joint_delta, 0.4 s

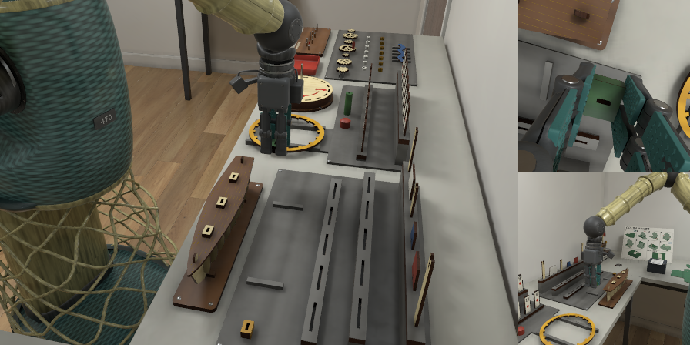R joints 135 11 56 115 -52 -57 61, 556 111 104, -1 0 -100, -31 95 1, 28. Torso joints 485. Base. Camera 960 -615 591, -43 71 -56, 86 52 -1

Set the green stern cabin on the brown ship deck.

R544554496576507499507472 T499 B500500500
